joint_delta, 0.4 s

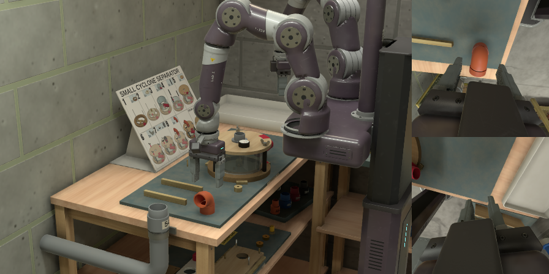R joints 36 17 28 99 -1 35 -64, 362 -408 217, 0 -1 -100, 48 -88 1, 30. L joints 13 15 47 109 2 10 -107, 329 247 114, 0 -1 -100, -100 5 0, 70. Torso joints 799. Base. Camera -494 1801 876, 44 -83 -34, -88 -47 0

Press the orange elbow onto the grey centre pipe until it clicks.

L500515507490503488497500 B500500500
